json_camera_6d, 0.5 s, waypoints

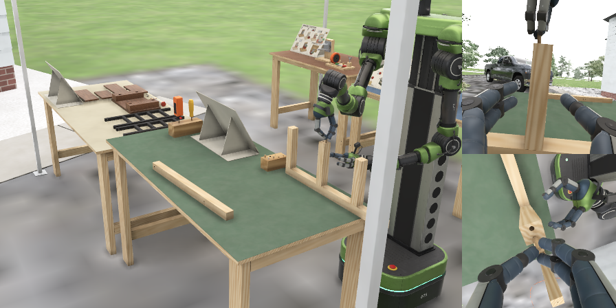R 408 -78 2151, 20 93 32, 92 -29 25, 0, tips 0 -9 145, 12 8 147, -12 4 145. L 456 20 2241, -81 -5 -58, -53 -33 78, 59, tips 0 39 145, 12 -38 147, -12 -38 147. Base. Camera 1815, 0 -92 -38
{"right": {"position": [0.408, -0.078, 2.151], "rotation": [-0.325, -0.242, 0.914, 0.924, -0.289, 0.252], "gripper": 0.000, "thumb": [0.000, -0.009, 0.145], "index": [0.012, 0.008, 0.147], "middle": [-0.012, 0.004, 0.145]}, "left": {"position": [0.456, 0.020, 2.241], "rotation": [0.228, -0.943, -0.243, -0.533, -0.330, 0.779], "gripper": 0.059, "thumb": [0.000, 0.039, 0.145], "index": [0.012, -0.038, 0.147], "middle": [-0.012, -0.038, 0.147]}, "base": [0.000, 0.000, 0.000]}

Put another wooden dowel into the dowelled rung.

{"right": {"position": [0.408, -0.072, 2.154], "rotation": [-0.325, -0.242, 0.914, 0.924, -0.288, 0.252], "gripper": 0.000, "thumb": [0.000, -0.005, 0.143], "index": [0.012, 0.002, 0.145], "middle": [-0.012, 0.002, 0.144]}, "left": {"position": [0.456, 0.019, 2.241], "rotation": [0.228, -0.943, -0.242, -0.533, -0.329, 0.780], "gripper": 0.060, "thumb": [0.000, 0.039, 0.146], "index": [0.012, -0.038, 0.147], "middle": [-0.012, -0.038, 0.147]}, "base": [0.000, 0.000, 0.000]}
